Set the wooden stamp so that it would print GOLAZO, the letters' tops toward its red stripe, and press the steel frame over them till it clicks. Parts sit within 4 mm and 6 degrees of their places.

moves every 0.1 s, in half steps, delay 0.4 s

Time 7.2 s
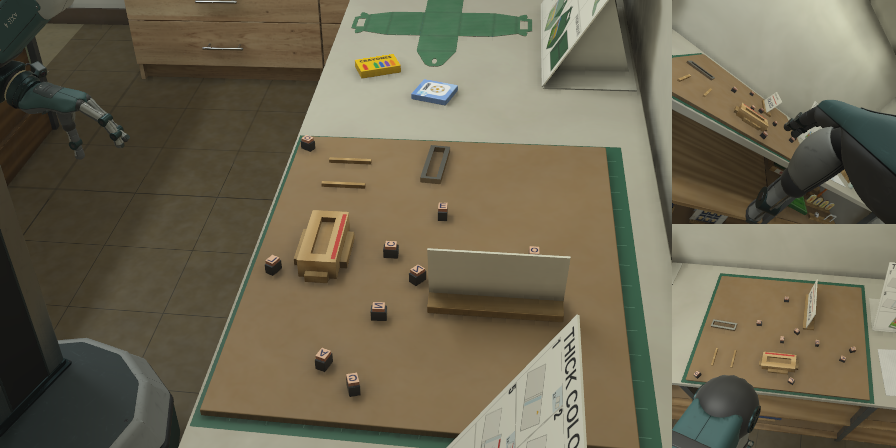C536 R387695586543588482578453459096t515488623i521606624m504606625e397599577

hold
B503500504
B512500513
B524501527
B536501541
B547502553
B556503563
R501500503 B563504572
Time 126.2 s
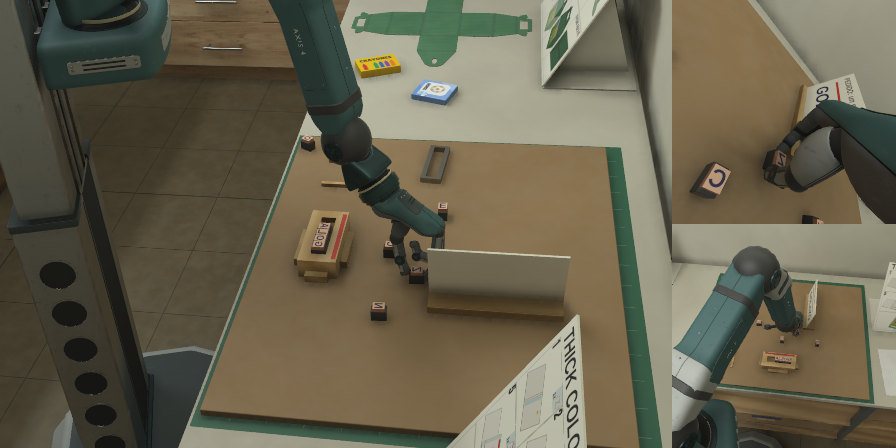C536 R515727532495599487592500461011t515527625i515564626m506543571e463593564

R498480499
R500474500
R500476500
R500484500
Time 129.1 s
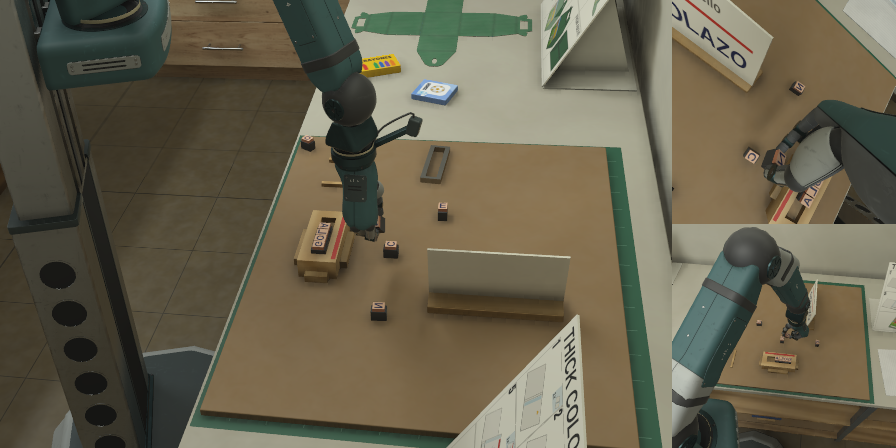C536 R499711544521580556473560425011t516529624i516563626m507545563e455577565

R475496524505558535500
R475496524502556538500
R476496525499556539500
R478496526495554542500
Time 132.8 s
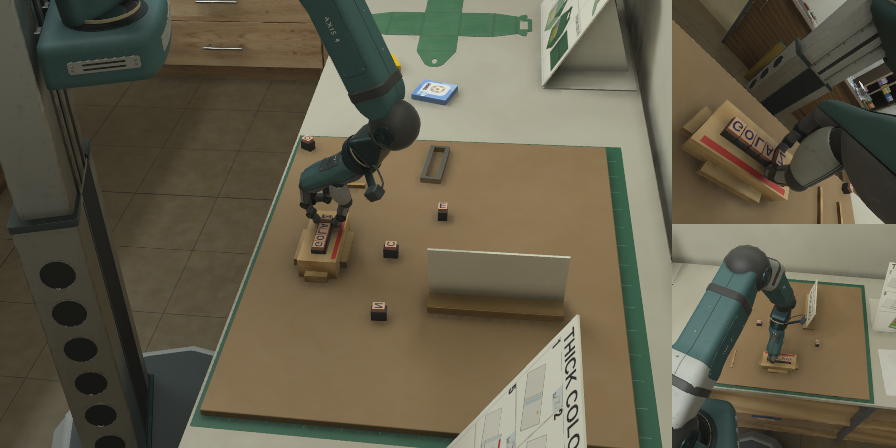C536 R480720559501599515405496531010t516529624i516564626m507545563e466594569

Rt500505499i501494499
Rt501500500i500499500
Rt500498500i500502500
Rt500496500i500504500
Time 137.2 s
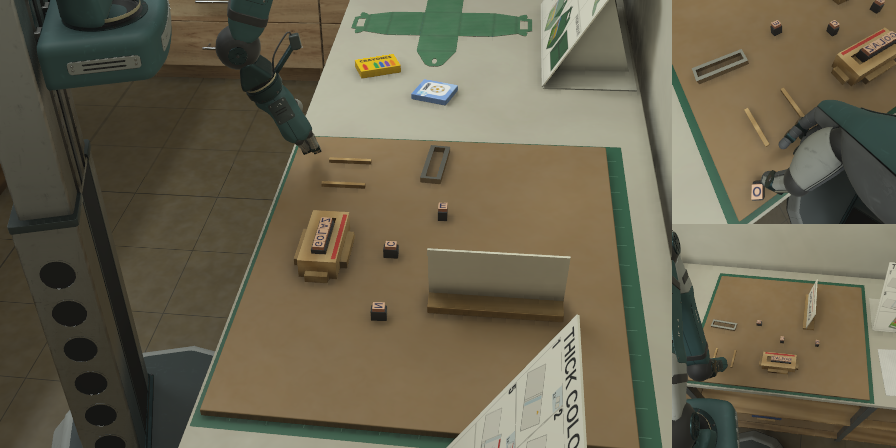C536 R473718621525575561535552422022t515521625i516573625m507543574e471582614

R488506534484464467500
R489504526488472473500
R493504517493482482500
R496502509496490490500
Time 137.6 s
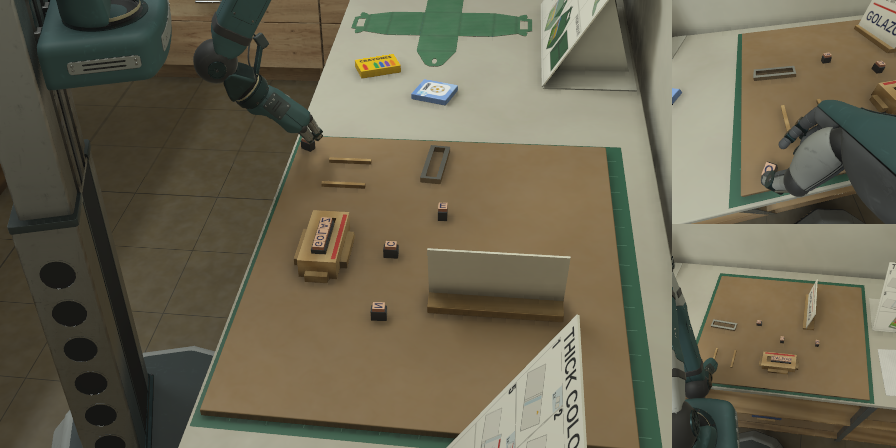C536 R471720631523577560576524440022t515521625i516573625m507543574e476597623

hold
R499500502
hold
hold
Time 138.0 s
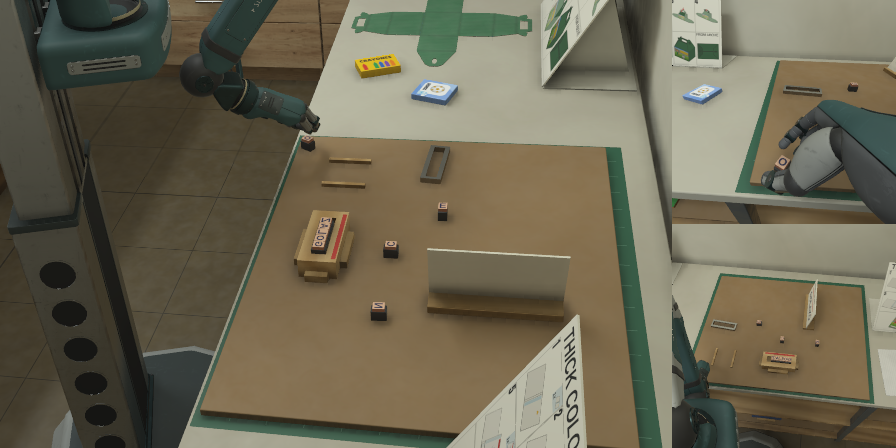C536 R469721636526578557590502456022t515521625i516573625m507543574e477608629

R503502497500502500500
R506504492500504500500
R510510487500506500500
R511516483500508500500
R509520489
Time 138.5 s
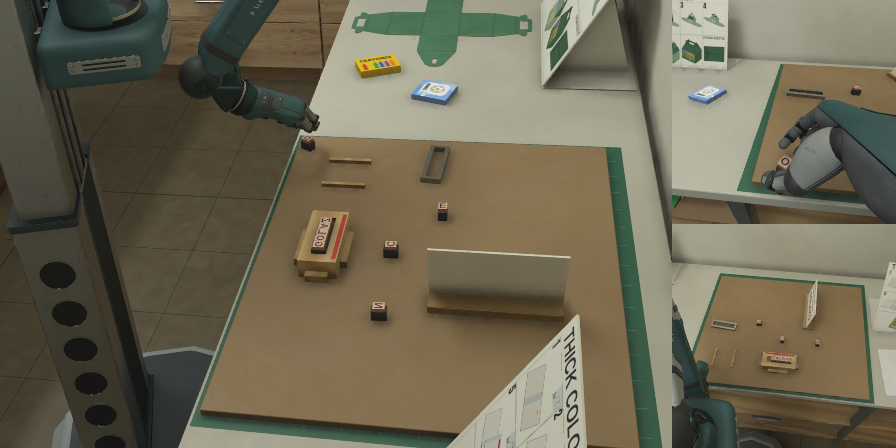C536 R469721637526578557591500458022t515521625i516573625m507543574e477609630

R504522495t500506500i500496500
R500520500
R500516500t500506500
Rt500505500i500496500
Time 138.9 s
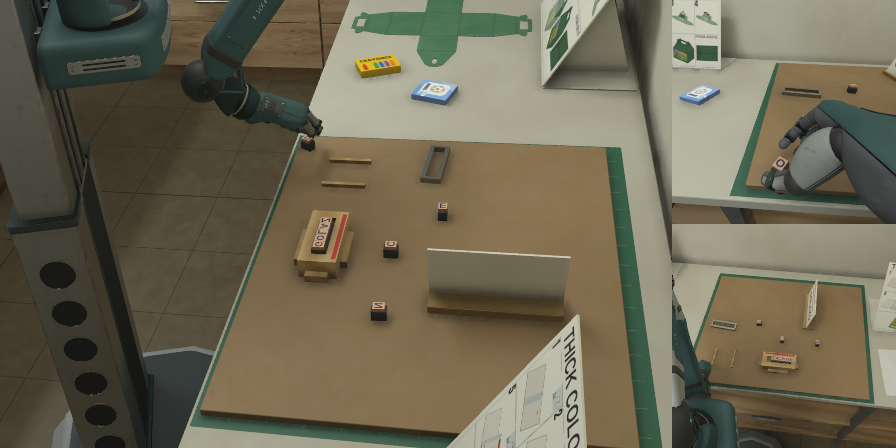C536 R470723635528578556589500455022t515521625i516573625m507543574e478611627

Rt500504500
Rt500504500i500496500
Rt500504500i500496500
R501500498t500501499i500499499m500500499
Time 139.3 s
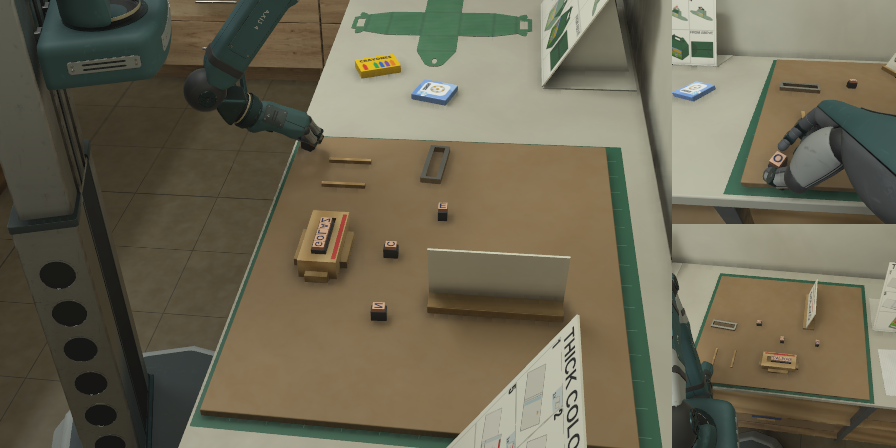C536 R471727634529578556589500454015t515526625i516569625m507543574e478615627

R504498495500502500500m500500498
R507496490500504500500t500501499
R511496483500508500500i500499500m500500498
R513500479500508500500t500502500
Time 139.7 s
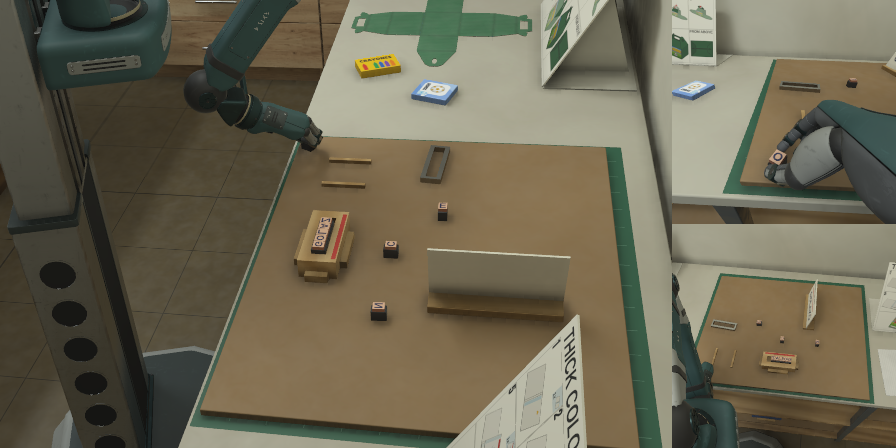C536 R471727634529578556589500454010t515530625i516566626m507543574e478615627

R513502479500508500500
R511504485
R508502492494498504500i500498500
R503500497486492507500
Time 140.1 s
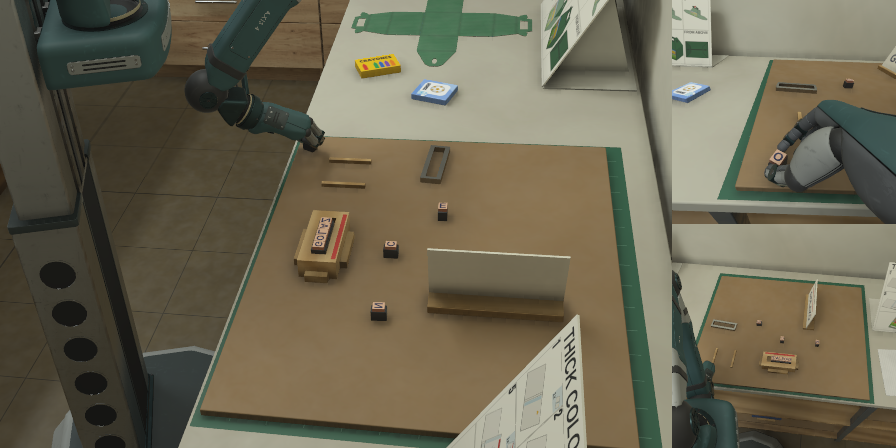C536 R472726632530578555587500451011t515529624i516567625m507544572e479614624

R504498502481484509500
R504498502477480512500
R505498504473476512500
R505498504471472512500
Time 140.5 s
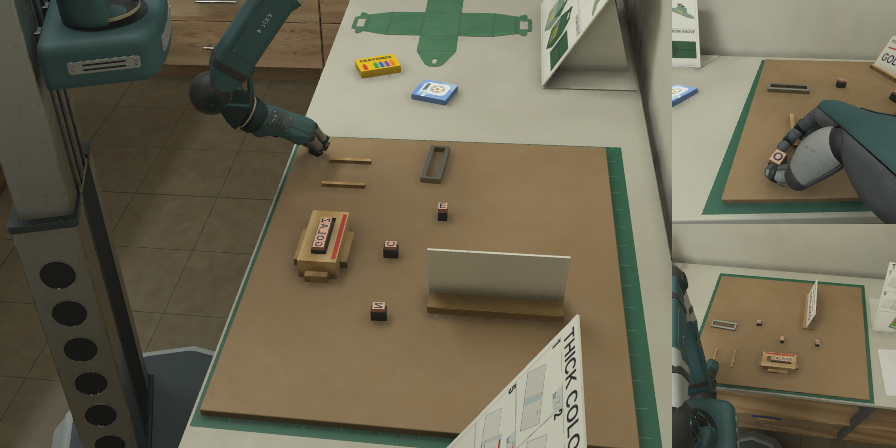C536 R474727629532578553586500448010t515530624i516567625m507544572e479613621

R504498506472468510500
R502500505472468510500
R502500505473466508500
R502498505474466504500
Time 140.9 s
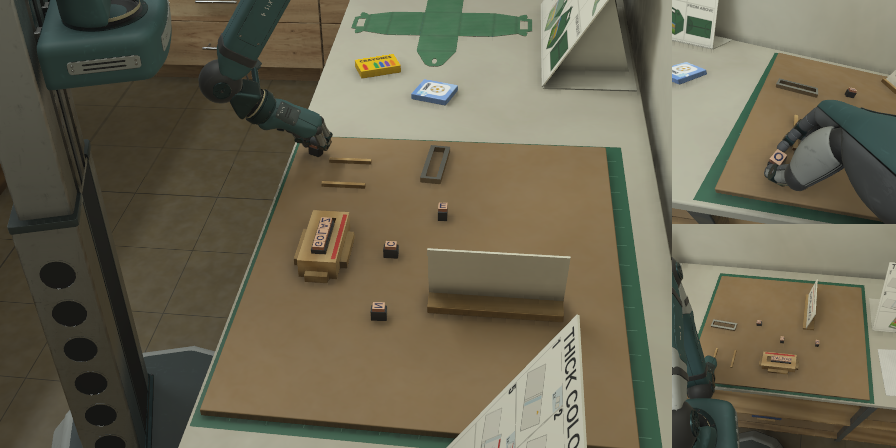C536 R475727629518588543592500461010t516530624i516567625m507543572e478604621

R502500505475464502500
R502500505473464502500
R502500505474464500500
R500500504477464499500
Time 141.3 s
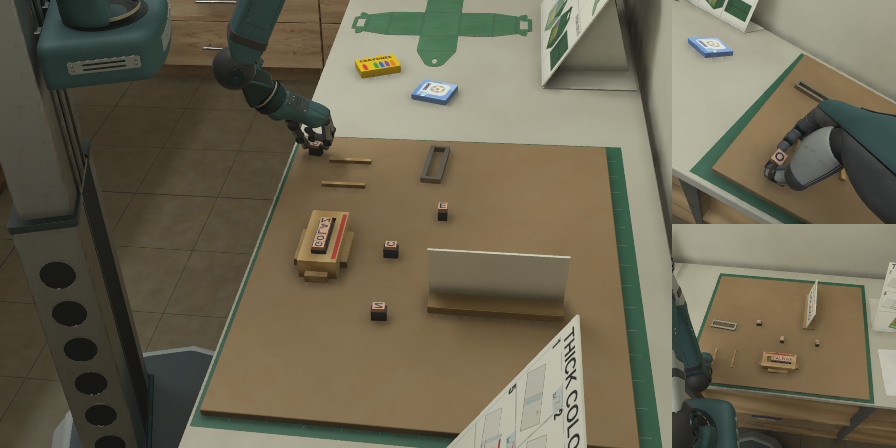C536 R475727629506596529598500480010t516530624i515567625m507543572e476595622

R500500506477464497500
R500500506478464495500
R498502506477464493500
R498502506478464491500
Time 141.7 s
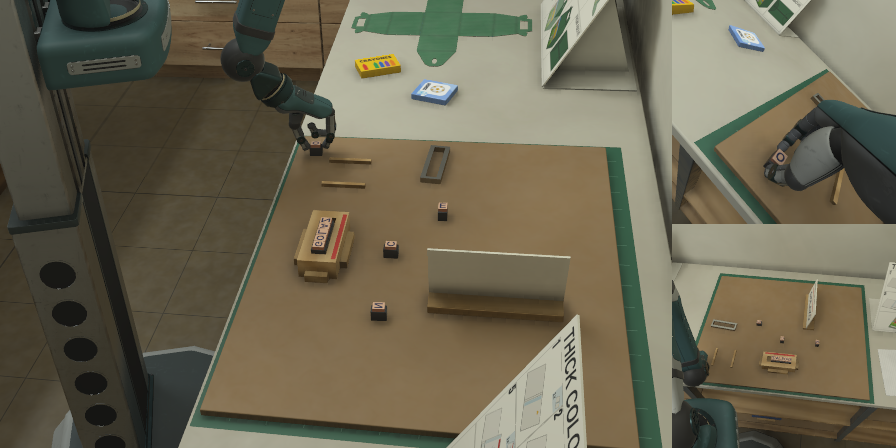C536 R475727630499600509600500508010t516530624i515567625m507543572e474591624

R496502505478464491500
R496502505479464489500t499502500
R497502503479466487500
R495502502480466485500
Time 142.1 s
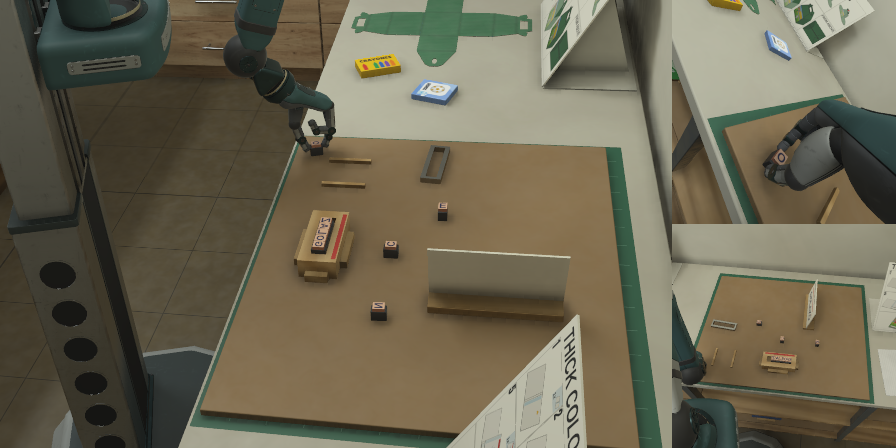C536 R475727630503600492594500533010t516530624i515567625m507543572e473590627

R495502502482470486500
R495502502484474487500
R497502501488480488500
R497500501489484489500
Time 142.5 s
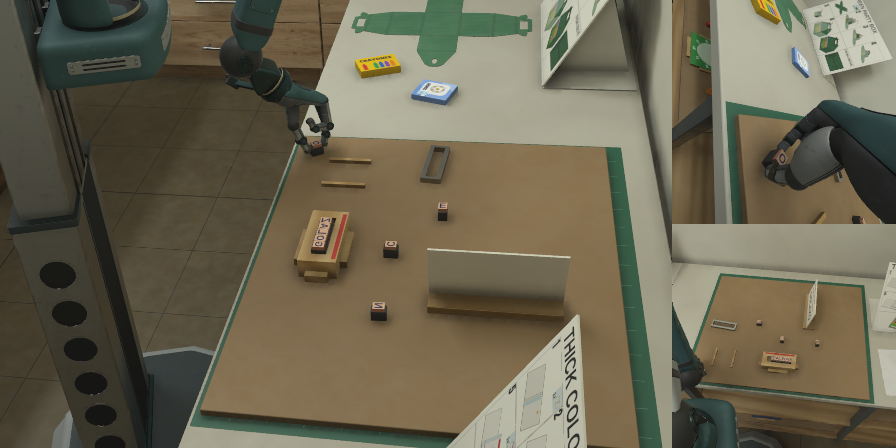C536 R475727630514597479583500556010t515530625i515567625m507543572e473592630

R497492501494490493500
R497482501
R500474500
R500474500
